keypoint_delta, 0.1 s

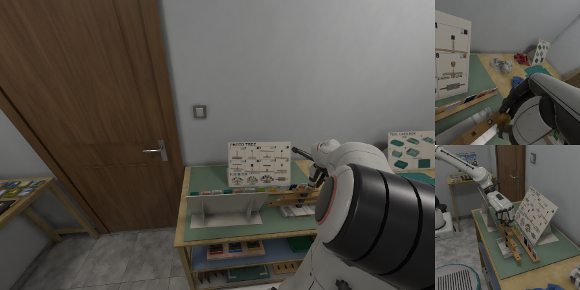R 479 551 507, 0 100 0, 82 0 58, 18, tips 21 43 176, 34 82 177, 8 82 177, -14 61 80, -31 60 72. Base. Camera 775, 0 53 85, 100 0 0

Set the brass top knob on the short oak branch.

R497501501513499510490499493t502518495i498491497m500493497r500500500l501500500 B500500500
